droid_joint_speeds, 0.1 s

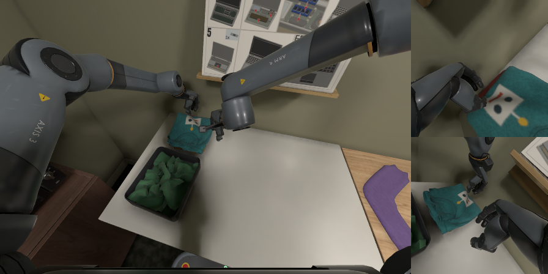R joints 128 48 -128 112 -113 37 -85, 530 -44 156, 8 1 -100, 98 16 8, 37, tips 17 20 123, 26 73 125, 6 74 124, -15 73 121. L joints 103 34 -137 59 -21 22 159, 725 69 104, -3 2 -100, -89 46 4, 24, tips 17 -29 122, 25 -68 123, 6 -71 124, -15 -71 121. Torso joints 685. Base. Head 0 49. Camera 128 0 587, 66 0 -75, 0 -100 0

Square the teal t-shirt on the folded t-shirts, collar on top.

[0.00, -0.01, 0.00, 0.00, 0.00, 0.00, 0.00, 0.61, 0.000, 0.000, 0.000, 0.000, 0.000, 0.000, 0.000, 0.000, 0.000, 0.000, 0.000, 0.000, -0.04, -0.15, -0.11, -0.19, 0.06, 0.08, 0.15, 0.81, 0.011, -0.110, -0.019, -0.003, 0.069, -0.018, 0.000, 0.035, -0.005, 0.000, 0.000, 0.000, 0.000, 0.000, 0.000, 0.00, 0.00, 0.00]
